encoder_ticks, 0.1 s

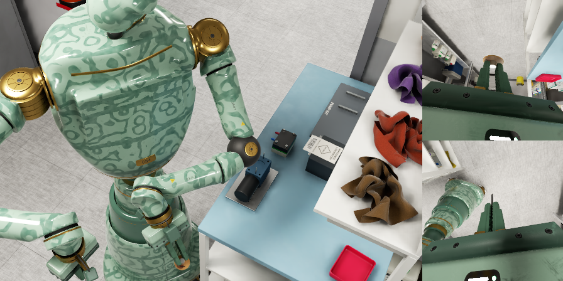R joints 83 57 -89 116 114 -103 -119, 406 -258 224, 0 0 -100, 50 -86 0, 3. L joints 54 5 -83 98 64 -131 142, 435 -17 148, 55 15 -82, -24 97 2, 13. Torso joints 432. Base. Camera 953 -186 1296, -57 28 -77, 43 90 1
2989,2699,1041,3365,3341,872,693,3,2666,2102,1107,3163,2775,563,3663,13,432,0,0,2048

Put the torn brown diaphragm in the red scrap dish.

2989,2698,1041,3366,3342,871,694,0,2648,2151,1125,3242,2808,500,3700,0,432,0,0,2048
